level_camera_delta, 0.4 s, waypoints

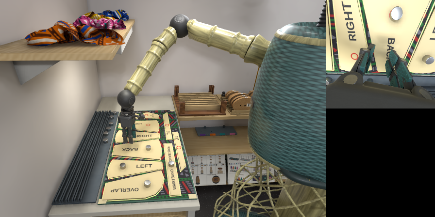R -172 644 871, 1 100 0, -19 0 -98, 40. Base. Camera 1490, 1 47 88, 100 -1 0

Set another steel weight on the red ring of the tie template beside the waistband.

R381507533501471501500
